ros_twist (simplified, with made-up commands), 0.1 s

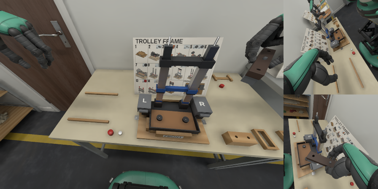R 445 -283 1066, -21 17 -96, 71 71 -3, 21, tips 15 28 124, 24 63 125, 7 64 125, -10 42 56, -22 41 51. L 408 335 1061, 0 0 -100, -17 99 0, 38, tips 15 -20 125, 24 -73 125, 7 -74 126, -10 -40 66, -21 -39 60. Base. Head 5 35. Camera 189 8 1196, 66 7 -75, 9 -100 -2

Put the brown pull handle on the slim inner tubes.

right_twist: {linear: {x: 0.012, y: 0.153, z: 0.145}, angular: {x: -0.01, y: -0.06, z: -0.68}}
right_gripper: {position: 0.006}
right_thumb: {thumb_x: 0.000, thumb_y: 0.000, thumb_z: 0.000}
right_index: {index_x: 0.000, index_y: 0.000, index_z: 0.000}
right_middle: {middle_x: 0.000, middle_y: 0.000, middle_z: 0.000}
right_ring: {ring_x: 0.000, ring_y: 0.000, ring_z: 0.000}
right_little: {little_x: 0.000, little_y: 0.000, little_z: 0.000}
left_twist: {linear: {x: 0.000, y: 0.000, z: 0.000}, angular: {x: 0.00, y: 0.00, z: 0.00}}
left_gripper: {position: 0.038}
left_thumb: {thumb_x: 0.000, thumb_y: 0.000, thumb_z: 0.000}
left_index: {index_x: 0.000, index_y: 0.000, index_z: 0.000}
left_middle: {middle_x: 0.000, middle_y: 0.000, middle_z: 0.000}
left_ring: {ring_x: 0.000, ring_y: 0.000, ring_z: 0.000}
left_little: {little_x: 0.000, little_y: 0.000, little_z: 0.000}
cmd_vel: {linear: {x: 0.000, y: 0.000}, angular: {z: 0.00}}
head: {pan: 0.00, tilt: 0.00}
